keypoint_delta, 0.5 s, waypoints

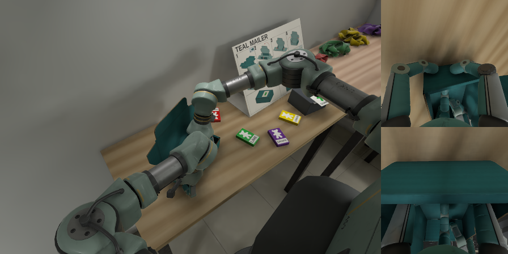R -1 671 478, -13 97 -22, 48 -13 -87, 4, tips 0 -10 132, 9 5 133, -9 5 133. L -55 657 354, -24 96 16, -97 -25 0, 34, tips 0 21 132, 19 -11 133, -28 -16 133. Base. Camera 675, -3 74 67, 100 4 0

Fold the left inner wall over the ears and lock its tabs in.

R501513502494500507503498491t500499501i514496508m500500500 L520508490475482515463492518t500499499i500500500m501500500
